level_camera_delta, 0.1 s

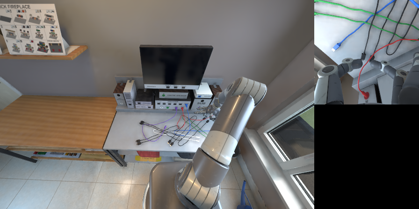R 488 821 581, 2 100 6, -78 -2 62, 20, tips 0 -23 158, 30 125 157, 0 20 160, -30 125 157. Base. Camera 921, 0 74 68, 100 0 0

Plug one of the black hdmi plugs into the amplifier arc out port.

R505514499500503500501t500500500i500500500m500500500r500500500 B500500500
